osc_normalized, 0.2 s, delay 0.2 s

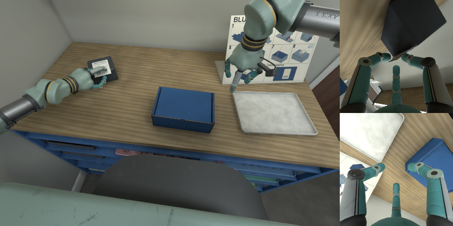R 537 -174 1040, 10 -8 -99, -13 99 -9, 59, tips 0 -38 147, 32 18 147, -33 19 147. L 620 398 944, 88 -30 -36, 37 92 13, 28, tips 0 22 146, 20 -12 146, -19 -11 147. Base. Head 7 55. Camera 98 11 1430, 57 7 -82, 13 -99 0

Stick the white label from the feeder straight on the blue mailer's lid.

[0.000, 0.000, 0.000, 0.000, 0.000, 0.000, 0.17, 0.000, 0.000, 0.000, 0.000, 0.000, 0.000, 0.000, 0.000, 0.000, 0.000, 0.000, 0.000, 0.000, 0.000, 0.000, 0.79, 0.000, -0.018, 0.000, -0.021, 0.009, 0.000, 0.017, 0.010, -0.006, 0.000, 0.000, 0.000, 0.000, 0.000]
